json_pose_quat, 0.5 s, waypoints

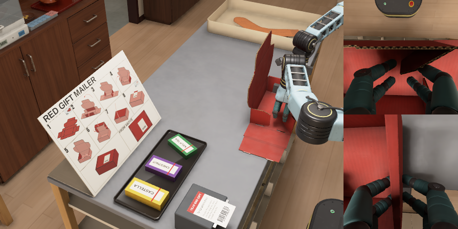R 455 -115 871, 0 7 -100, 2 -100 -7, 3, tips 19 -11 127, 19 8 127, -19 8 127, -19 -11 128. L 453 59 882, 1 -4 -100, -2 100 -4, 23, tips 19 25 131, 19 -15 130, -19 -18 130, -19 20 130. Base. Camera 311 1177 1764, 37 -67 -64, -88 -47 -1
{"right": {"position": [0.455, -0.115, 0.871], "rotation": [0.035, -0.999, -0.012, 0.000], "gripper": 0.003, "thumb": [0.019, -0.011, 0.127], "index": [0.019, 0.008, 0.127], "middle": [-0.019, 0.008, 0.127], "ring": [-0.019, -0.011, 0.128]}, "left": {"position": [0.453, 0.059, 0.882], "rotation": [0.003, -0.008, 1.000, -0.021], "gripper": 0.023, "thumb": [0.019, 0.025, 0.131], "index": [0.019, -0.015, 0.130], "middle": [-0.019, -0.018, 0.130], "ring": [-0.019, 0.020, 0.130]}, "base": [0.000, 0.000, 0.000]}

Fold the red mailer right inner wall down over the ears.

{"right": {"position": [0.455, -0.115, 0.870], "rotation": [0.035, -0.999, -0.011, -0.001], "gripper": 0.000, "thumb": [0.019, 0.010, 0.115], "index": [0.019, -0.024, 0.103], "middle": [-0.020, -0.024, 0.103], "ring": [-0.020, 0.025, 0.099]}, "left": {"position": [0.442, 0.039, 0.881], "rotation": [0.000, -0.008, 1.000, -0.025], "gripper": 0.041, "thumb": [0.018, 0.030, 0.131], "index": [0.019, -0.028, 0.131], "middle": [-0.019, -0.028, 0.131], "ring": [-0.019, 0.028, 0.131]}}
